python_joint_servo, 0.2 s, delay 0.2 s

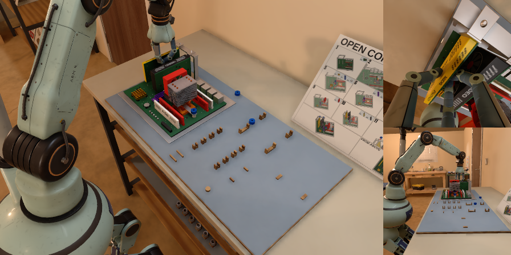R joints -27 26 83 -1 64 116, 467 253 105, -5 5 -100, 1 -100 -5, 7, tips 0 -18 146, 6 7 142, -3 6 146. Torso joints 208. Base. Camera -37 -581 726, 42 56 -71, 78 -63 -4
arm.servo_j([-0.466, 0.458, 1.443, -0.017, 1.109, 2.026])
arm.gripper.move(0.007)
arm.move_thumb(0.000, -0.018, 0.146)
arm.move_index(0.006, 0.007, 0.142)
arm.move_middle(-0.003, 0.006, 0.146)
torso.move(0.208)
base.move(0.000, 0.000, 0.000)

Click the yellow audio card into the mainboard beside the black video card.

arm.servo_j([-0.465, 0.457, 1.449, -0.017, 1.098, 2.025])
arm.gripper.move(0.009)
arm.move_thumb(0.000, 0.004, 0.134)
arm.move_index(-0.009, -0.006, 0.130)
arm.move_middle(0.019, -0.011, 0.126)
